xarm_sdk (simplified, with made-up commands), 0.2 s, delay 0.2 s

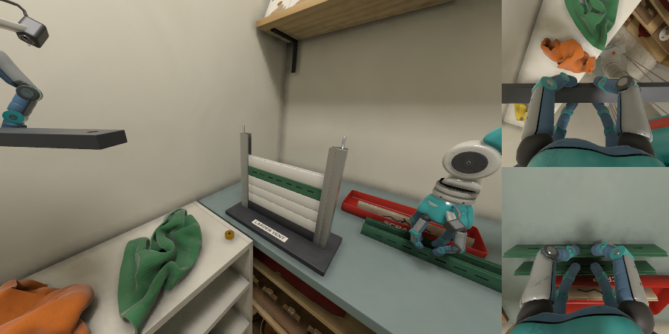R 384 -499 49, 0 1 -100, 99 -15 0, 28, tips 0 -21 123, 21 0 123, 0 21 123, -21 0 123. L 383 217 338, 1 -1 -100, 44 -90 1, 37, tips 0 25 122, 25 0 122, 0 -25 122, -24 0 122. Base. Head -12 21. Camera 167 -19 365, 91 -19 -36, -20 -98 0
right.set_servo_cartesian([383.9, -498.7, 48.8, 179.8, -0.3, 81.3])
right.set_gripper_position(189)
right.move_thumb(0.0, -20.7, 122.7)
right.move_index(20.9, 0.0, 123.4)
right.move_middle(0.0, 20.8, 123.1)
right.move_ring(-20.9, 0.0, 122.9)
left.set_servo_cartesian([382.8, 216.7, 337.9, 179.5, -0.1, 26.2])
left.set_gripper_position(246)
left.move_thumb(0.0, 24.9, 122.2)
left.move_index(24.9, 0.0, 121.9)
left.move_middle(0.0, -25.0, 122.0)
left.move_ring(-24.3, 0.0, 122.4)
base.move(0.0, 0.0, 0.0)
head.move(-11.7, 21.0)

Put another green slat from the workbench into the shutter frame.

right.set_servo_cartesian([382.9, -502.5, 29.6, 179.8, -0.4, 82.0])
right.set_gripper_position(130)
right.move_thumb(0.0, -16.7, 122.7)
right.move_index(15.9, 0.0, 123.4)
right.move_middle(0.0, 15.8, 123.0)
right.move_ring(-16.9, 0.0, 122.9)
left.set_servo_cartesian([383.0, 216.5, 338.4, 179.5, -0.1, 26.2])
left.set_gripper_position(146)
left.move_thumb(-1.0, 4.9, 112.2)
left.move_index(1.9, 7.0, 109.9)
left.move_middle(-9.0, -3.0, 111.0)
left.move_ring(5.7, 7.0, 104.4)
